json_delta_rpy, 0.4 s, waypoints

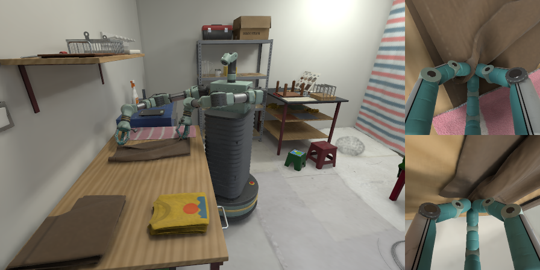R 661 -517 824, 60 23 -76, 47 67 57, 3, tips 0 -11 144, 7 4 143, -8 4 144. L 379 -224 815, 40 -4 -91, 63 -72 31, 7, tips 0 12 144, 11 -5 144, -9 -4 143. Base. Camera 1451 505 1379, -81 -43 -39, -46 89 -1

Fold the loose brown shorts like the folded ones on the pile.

{"right": {"position": {"x": -0.4, "y": -1.1, "z": 3.1}, "rotation": {"roll": -0.4, "pitch": 0.2, "yaw": 0.1}, "grip": 0.20, "thumb": {"thumb_x": 0.0, "thumb_y": -10.5, "thumb_z": 2.4}, "index": {"index_x": 12.1, "index_y": 7.3, "index_z": 3.3}, "middle": {"middle_x": -11.5, "middle_y": 6.8, "middle_z": 3.5}}, "left": {"position": {"x": -1.9, "y": -0.8, "z": 2.0}, "rotation": {"roll": -0.5, "pitch": 0.4, "yaw": -0.1}, "grip": 0.23, "thumb": {"thumb_x": 0.0, "thumb_y": 12.3, "thumb_z": 2.9}, "index": {"index_x": 9.2, "index_y": -6.7, "index_z": 3.1}, "middle": {"middle_x": -11.8, "middle_y": -7.7, "middle_z": 4.2}}, "base": {"forward": -0.1, "left": 0.0, "turn_left": 0.0}}
